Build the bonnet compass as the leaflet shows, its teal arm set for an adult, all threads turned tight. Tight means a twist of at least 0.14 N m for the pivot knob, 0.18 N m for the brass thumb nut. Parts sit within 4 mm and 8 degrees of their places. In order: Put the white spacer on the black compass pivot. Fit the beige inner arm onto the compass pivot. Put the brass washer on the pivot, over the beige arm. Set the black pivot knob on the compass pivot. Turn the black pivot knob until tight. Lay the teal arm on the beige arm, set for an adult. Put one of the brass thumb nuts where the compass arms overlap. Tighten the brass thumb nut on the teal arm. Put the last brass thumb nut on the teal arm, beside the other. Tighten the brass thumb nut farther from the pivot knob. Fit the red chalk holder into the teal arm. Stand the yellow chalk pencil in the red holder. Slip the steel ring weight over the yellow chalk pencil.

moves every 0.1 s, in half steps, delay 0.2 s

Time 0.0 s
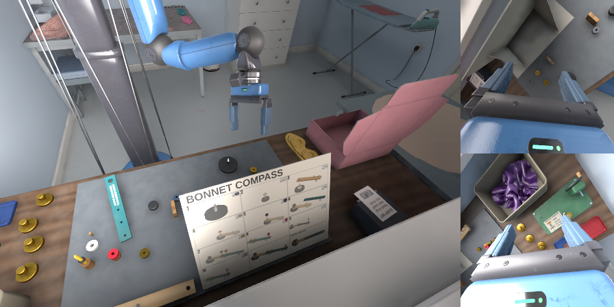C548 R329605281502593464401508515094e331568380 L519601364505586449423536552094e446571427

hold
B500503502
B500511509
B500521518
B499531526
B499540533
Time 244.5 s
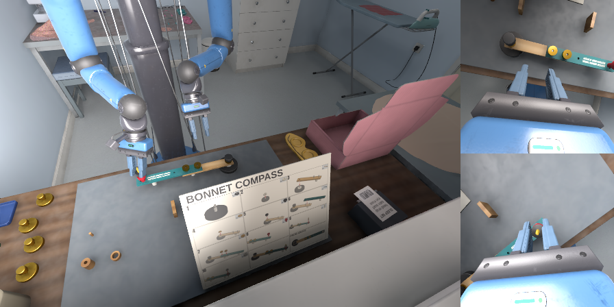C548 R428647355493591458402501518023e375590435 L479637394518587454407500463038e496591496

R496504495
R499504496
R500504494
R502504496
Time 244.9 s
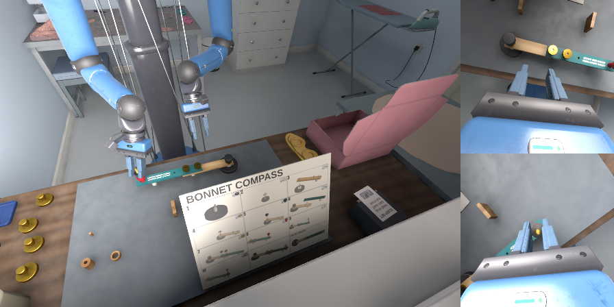C548 R427647354493591459402501518023e375590436 L479637394518587454407500463038e496591496

R503504497
R504504499
R501504502
R498504504
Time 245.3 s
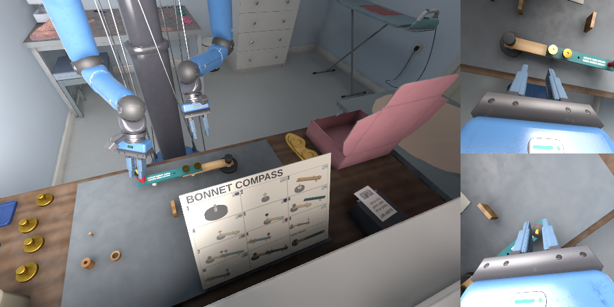C548 R428647353493591459402501518023e376591435 L479637394518587454407500463038e496591496

hold
hold
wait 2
R500508500
R500510500
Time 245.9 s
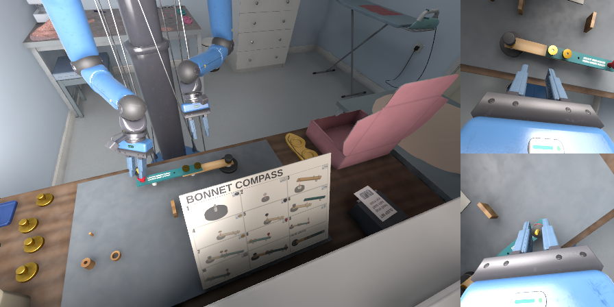C548 R428647354493591458402501518023e376590435 L479637394518587454407500463038e496591496

R498512501
R498516501
R500500500
hold
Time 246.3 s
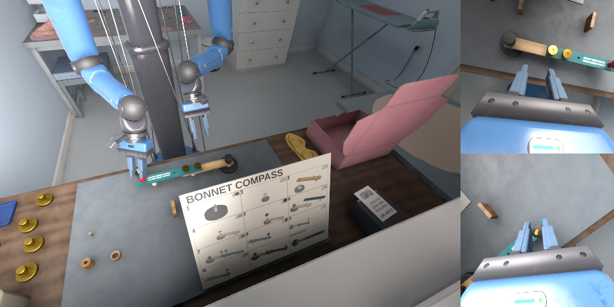C548 R428647354493590458402501518023e376590435 L479637394518587454407500463038e496591496

hold
hold
hold
hold
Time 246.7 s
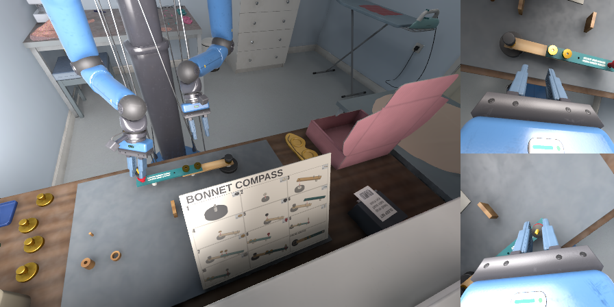C548 R428647354493591459402500518023e376591435 L479637394518587454407500463038e496591496

hold
hold
R499502496
R500504494
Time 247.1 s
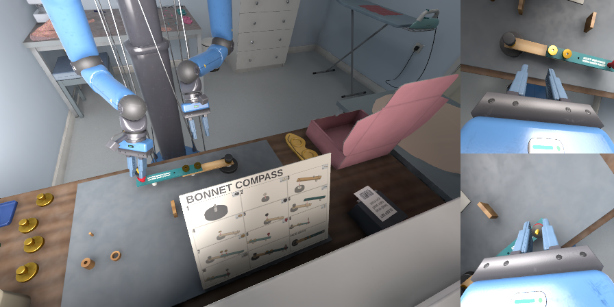C548 R428647354493591459402500518023e376590435 L479637394518587454407500463038e496591496

hold
R503504500
R503504503
R501504504
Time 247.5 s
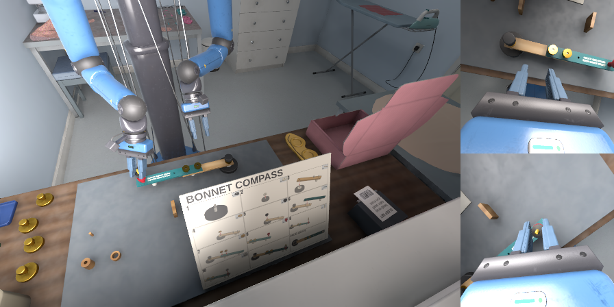C548 R428647354493591459402500518023e376591434 L479637394518587454407500463038e496591496

R501504504
R500504506
R497504505
R495504504
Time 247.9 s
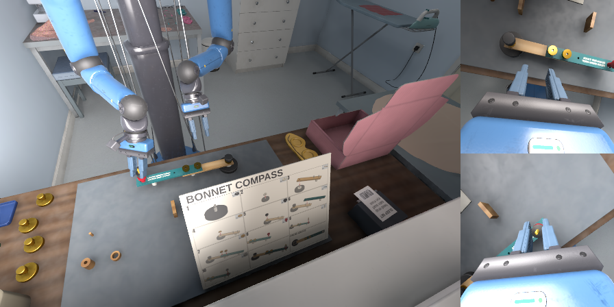C548 R428647354493591458402500518023e376591434 L479637394518587454407500463038e496591496

R494504502
hold
R496504498
R495504497
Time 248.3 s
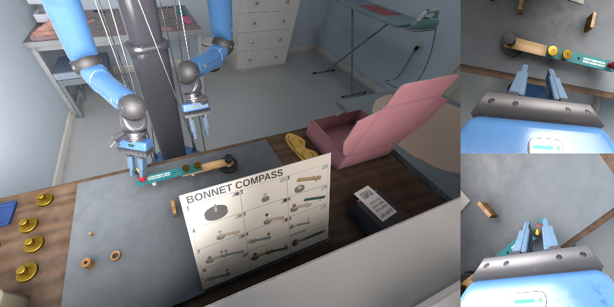C548 R428647355493591458402501518023e375590435 L479637394518587454407500463038e496591496

R496504495
R498504494
R500504494
R502504496
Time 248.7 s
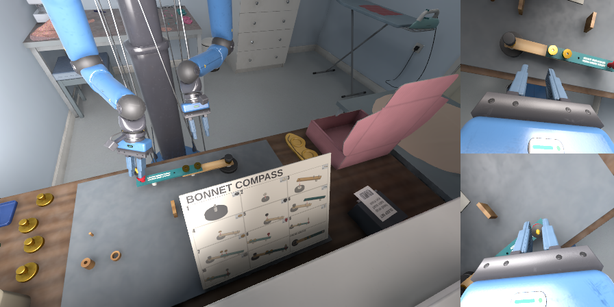C548 R427647354493591459402501518023e375590436 L479637394518587454407500463038e496591496

R503504497
R504504499
R501504502
R498504504
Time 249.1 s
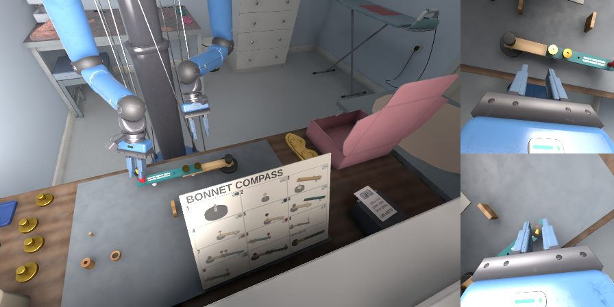C548 R428647353493591459402501518023e376591435 L479637394518587454407500463038e496591496

hold
hold
hold
R500504500
R500508500
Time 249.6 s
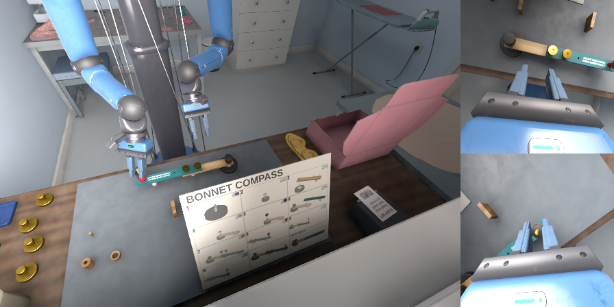C548 R428647354493591458402501518023e376590435 L479637394518587454407500463038e496591496

R500510500
R498514501
R500500500500500500500
hold
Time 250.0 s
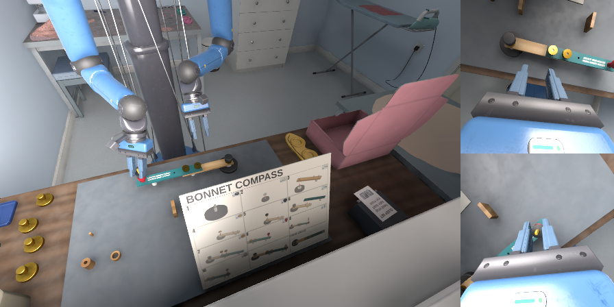C548 R428647354493590458402501518023e376590435 L479637394518587454407500463038e496591496

hold
hold
hold
hold
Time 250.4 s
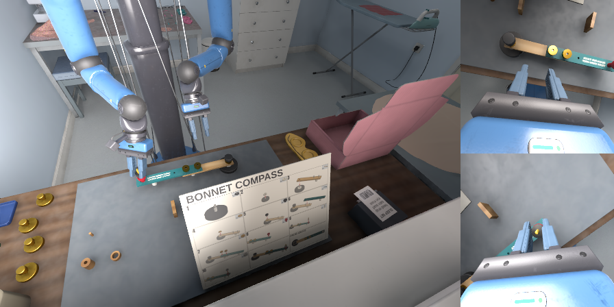C548 R428647354493591458402501518023e375590435 L479637394518587454407500463038e496591496

R499502496501500502500
R501504492
R503504495
R506504500
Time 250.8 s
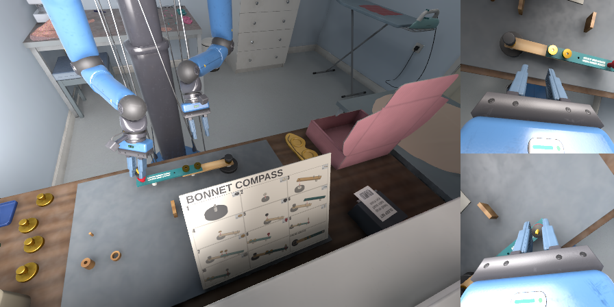C548 R428647354492591459402500518023e376591435 L479637394518587454407500463038e496591496

R505504503
R502504506
R501504507
R499504508
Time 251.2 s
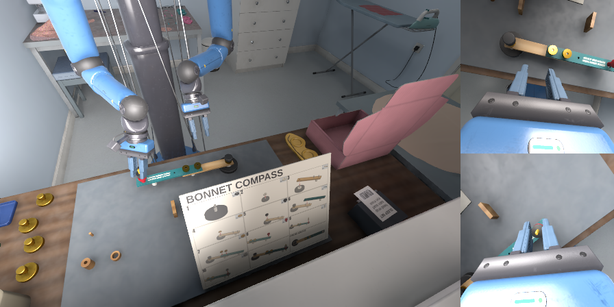C548 R429647354492591459402500518023e376591434 L479637394518587454407500463038e496591496

R497504508
R492504507
R493504504
R493504501
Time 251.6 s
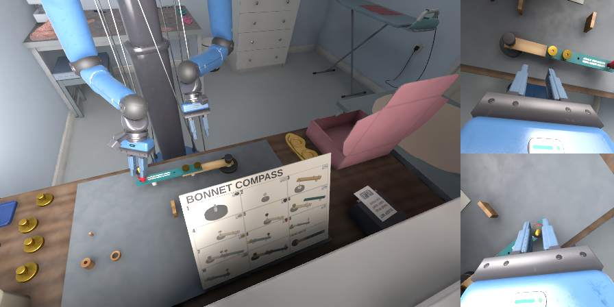C548 R428647355492590458402500518023e375590434 L479637394518587454407500463038e496591496

R493504498
R493504495
R495504494
R498504491
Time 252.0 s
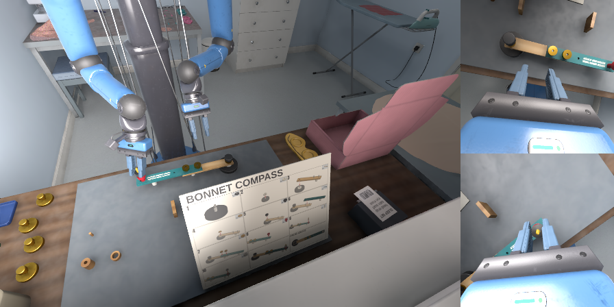C548 R427647355493591459402500518023e375590436 L479637394518587454407500463038e496591496

R501504492
R505504493500500500500
R506504495
R506504498
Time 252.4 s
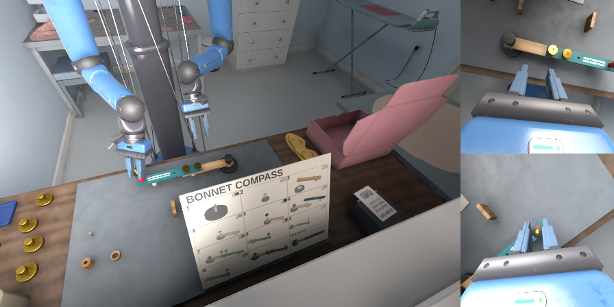C548 R427647353493591459402500518023e376590435 L479637394518587454407500463038e496591496

R504504505
R499504508
hold
hold
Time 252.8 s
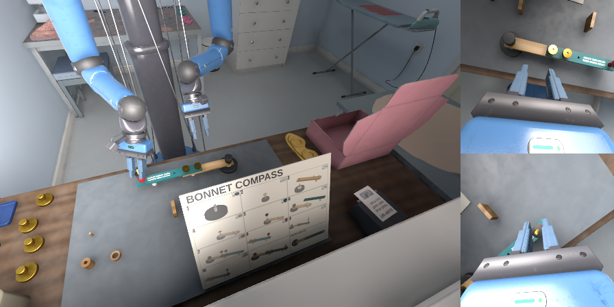C548 R428647354492591459402500518023e376591434 L479637394518587454407500463038e496591496

hold
R501506502
R501508502
R500510500
R500514500
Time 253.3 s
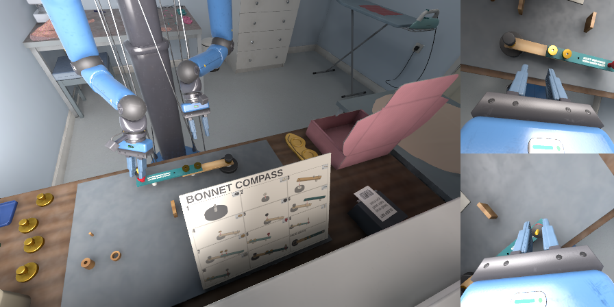C548 R428647354492591459402500518023e376591435 L479637394518587454407500463038e496591496

R500516500
R500500500
hold
hold
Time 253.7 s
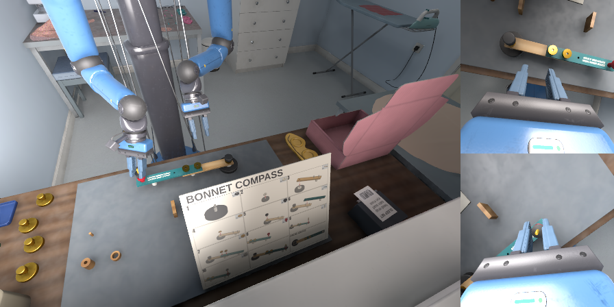C548 R428647354492590458402500518023e376590435 L479637394518587454407500463038e496591496

hold
hold
hold
hold
